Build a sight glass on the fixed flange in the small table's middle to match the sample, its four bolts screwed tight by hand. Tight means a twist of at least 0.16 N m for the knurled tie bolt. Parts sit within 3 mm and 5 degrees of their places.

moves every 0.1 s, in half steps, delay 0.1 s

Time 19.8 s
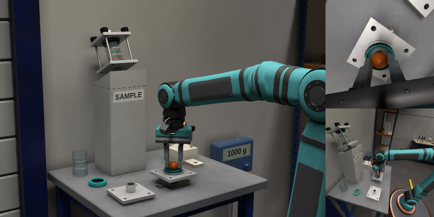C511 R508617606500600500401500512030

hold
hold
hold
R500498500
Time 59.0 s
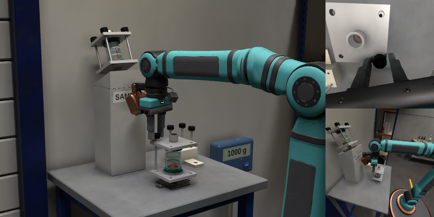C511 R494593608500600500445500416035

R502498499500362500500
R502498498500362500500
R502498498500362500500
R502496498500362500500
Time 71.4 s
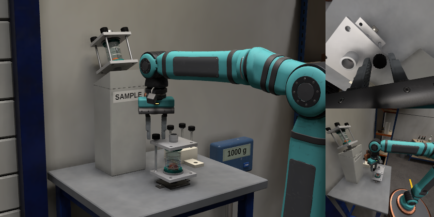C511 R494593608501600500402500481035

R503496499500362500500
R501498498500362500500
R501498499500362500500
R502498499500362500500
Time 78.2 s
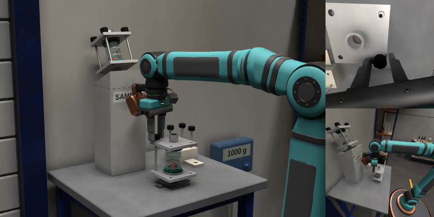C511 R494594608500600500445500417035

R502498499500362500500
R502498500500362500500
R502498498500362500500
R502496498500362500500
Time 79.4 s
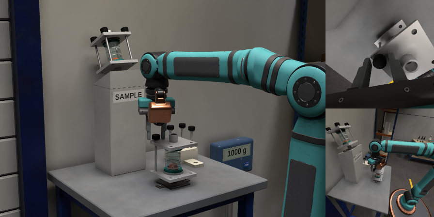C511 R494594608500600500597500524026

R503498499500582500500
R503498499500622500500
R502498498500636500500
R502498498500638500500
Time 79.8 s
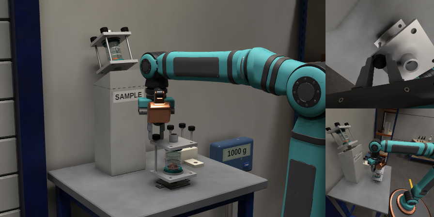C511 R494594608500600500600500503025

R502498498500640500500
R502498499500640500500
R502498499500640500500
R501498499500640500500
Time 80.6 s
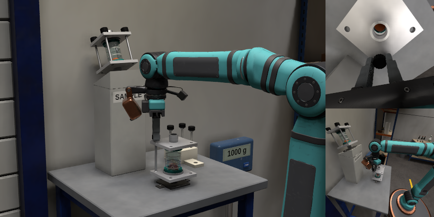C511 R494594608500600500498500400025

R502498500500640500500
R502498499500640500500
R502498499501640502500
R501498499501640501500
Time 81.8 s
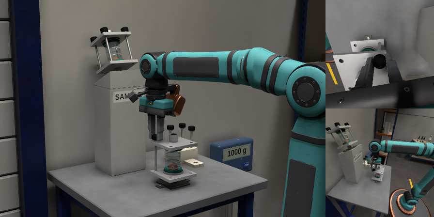C511 R494594608500600500437500578025

R503498499500640500500
R502498499500640500500
R502498498500614500500
R502498498500572500500
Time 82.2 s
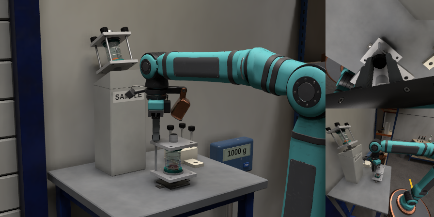C511 R494594608500600500511500599026

hold
hold
R502498499
hold
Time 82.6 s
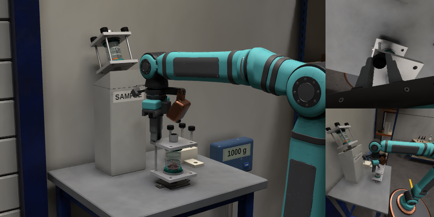C511 R494594608500600500541500591024

R502498499501504502512
hold
R502498499500502500500
hold
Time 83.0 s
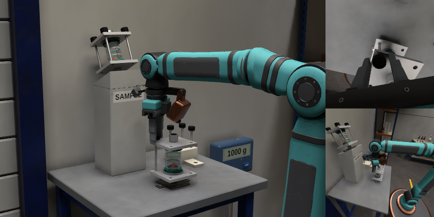C511 R494594608500600500542500591036

R501498497500500500500
R501498497
hold
hold
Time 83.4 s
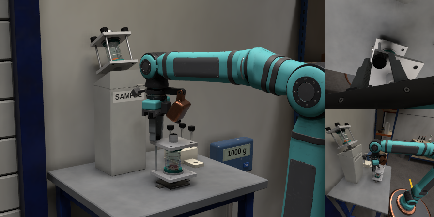C511 R494594608500600500542500591036

R502480499
R503462503500494500500
R512446516500468500500
R522444538500436500500
R538458567500410500500
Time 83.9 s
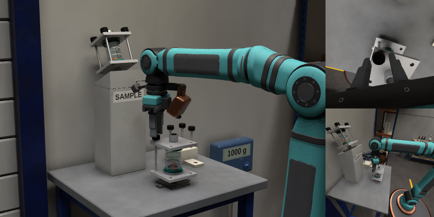C511 R494590609500600500537500593036

R549478590500394500500
R558496607502388500500
R562504617502388500506
R567508622502388498500
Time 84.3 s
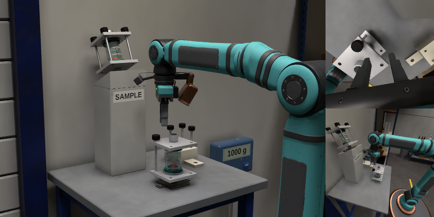C511 R501585622500600499482501598036

R570508627503388499500
R572508631503388499500
R575508635501386498500
R572510632501390499500
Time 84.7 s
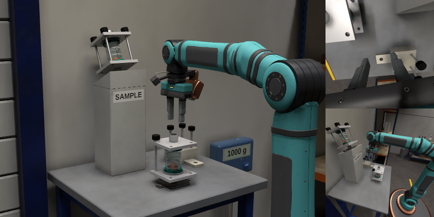C511 R512586643499600499426500567042

R567514621502398499500
R557518599502416499500
R540522570502440499500
R524522541502462500500
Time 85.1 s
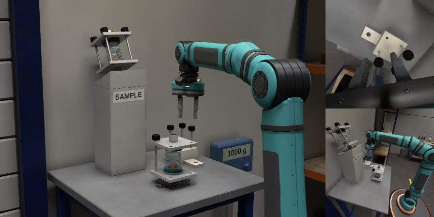C511 R523588663500600499401500514042

R511514517
hold
hold
hold
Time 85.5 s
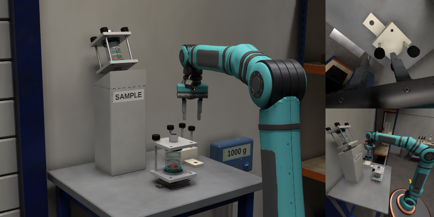C511 R526592669500600500400500498042

R502510500
R502522500
R502536500
R500542500
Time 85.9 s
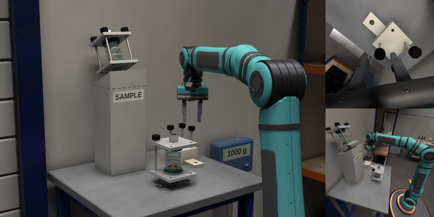C511 R526594669500600500400500498042

R500540498
R500532498
R502520498
hold
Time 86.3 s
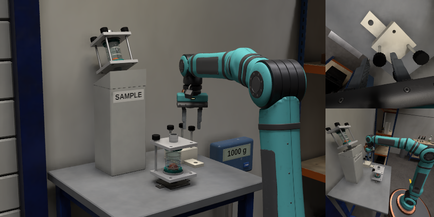C511 R526601669500600500400500498042

hold
R500498498
R500498498500500500460
R500498498500500500460
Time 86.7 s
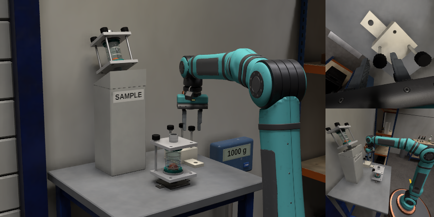C511 R526601669500600500400500498040

R500498498500500500470
hold
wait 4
R502480498
R502460498
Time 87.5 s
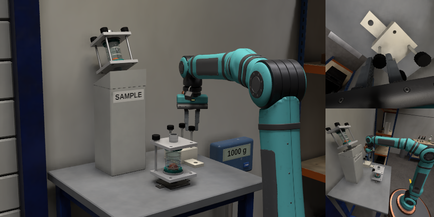C511 R526601669500600500400500498025

R502428498
R500400494500496500500
R498376478500482500500
R497364456500464500500
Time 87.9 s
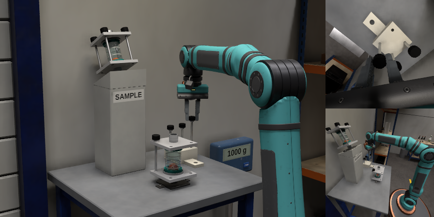C511 R526590669500600500400500496025

R496372422500444500500
R495388393500430500500
R493412368500418500500
R492430355500412500500
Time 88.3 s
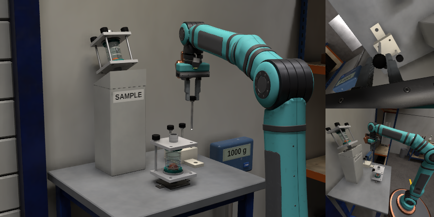C511 R525569656500600500406500465025

R491450347500410500500
R491464342500408500500
R490476340498406499500
R492486343497406500500
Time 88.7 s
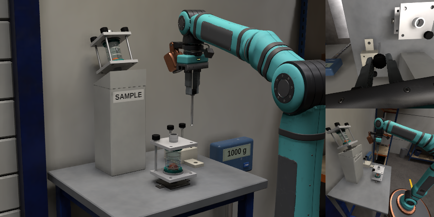C511 R523561631500600501437501423025

R491502357497412500500
R494514377498422501500
R495524412498438501500
R499528445498456500500
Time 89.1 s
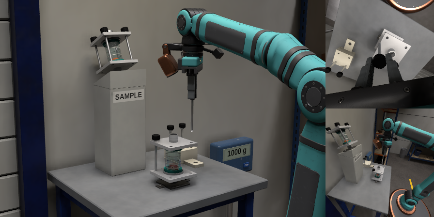C511 R522561608500600501481501402025

R498522474
hold
R500502496500496500500
hold
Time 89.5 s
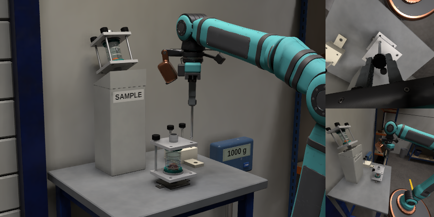C511 R522565604500600500495500400025

hold
hold
R500504496
R500512496
R500516496
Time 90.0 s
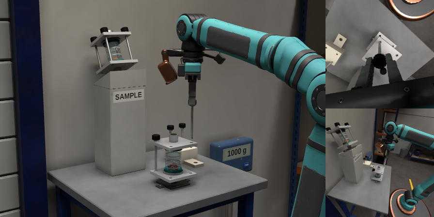C511 R522565603500600500496500400025

R502520498
R502526498
R502536498
R500552498
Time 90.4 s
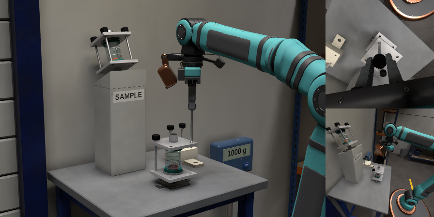C511 R521569603500600500496500400025

R502570498
R502582498
R502586498
R502576498
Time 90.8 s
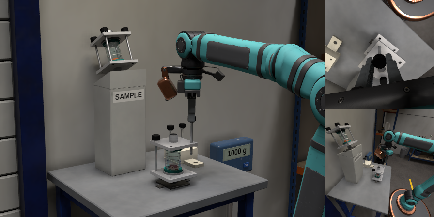C511 R522579603500600500496500400025

R502562498
R502544498
R502528498
R500516498
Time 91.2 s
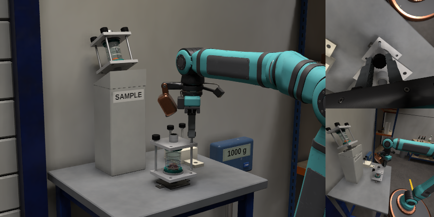C511 R522591603500600500496500400025

hold
hold
hold
R502500498502544502500
R502500498500586502500
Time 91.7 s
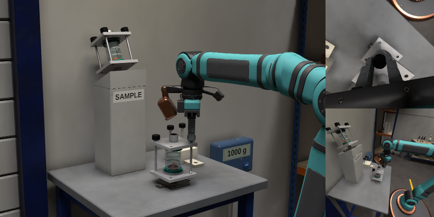C511 R522593603500600500496500400025

R502500498500620502500
R501500498500630502500
R501500497500634500500
R500500497500636500500
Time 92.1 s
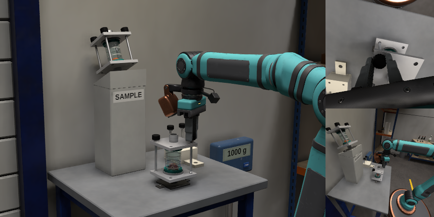C511 R522593603500600500443500418025

R501500499500636500500
R502500497500636500500
R501500496500636500500
R500500498500636502500
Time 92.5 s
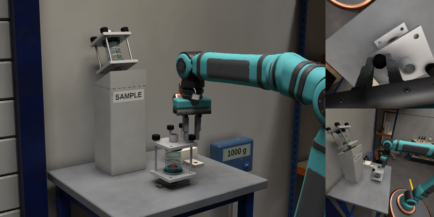C511 R522593603500600500402500481025

R502500498500636502500
R502500498500636502500
R501500497501636502500
R501500497500636500500
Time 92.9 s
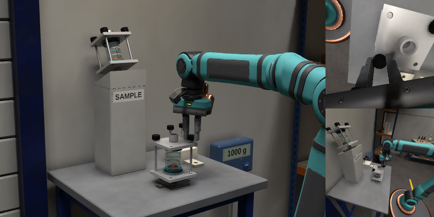C511 R522593603500600500417500556025

R501500499500636500500
R501500498499636502500
R501500498499636502500
R500500498500636502500
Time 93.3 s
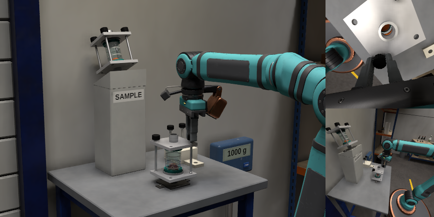C511 R522593603500600500480500598025

R502500498500634502500
R502500500500628500500
R502500499500592500500
R502500499500544500510
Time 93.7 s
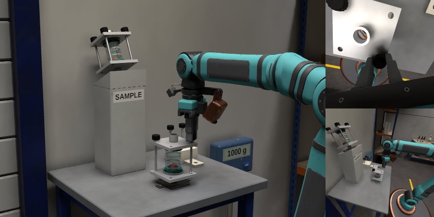C511 R522593603500600500554500584025

R502500499500476500500
R501498499500420500500
R500496497500382500500
R501496497500368500500
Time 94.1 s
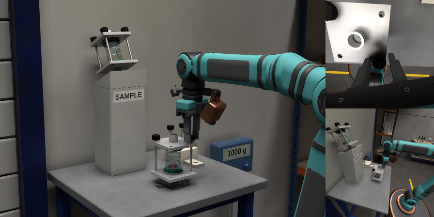C511 R522593604500600500555500583035

R501498497502362499500
R502498498502362500500
R500498498502362500500
R500498498500362500500
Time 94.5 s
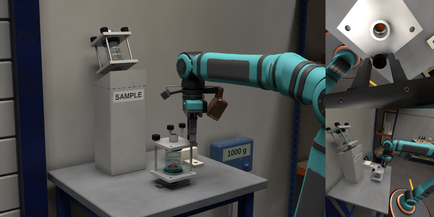C511 R522593603500600500481500598035

R501498498500362500500
R501498498500362500500
R501498499500362500500
R502498499502362499500
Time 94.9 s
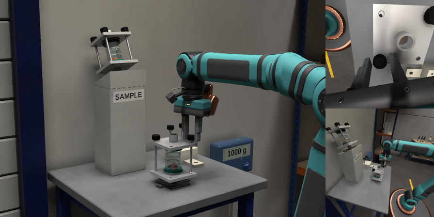C511 R522593603500600500416500555035

R502498499502362499500
R502496498500362500500
R500496498500362500500
R500498498500362500500
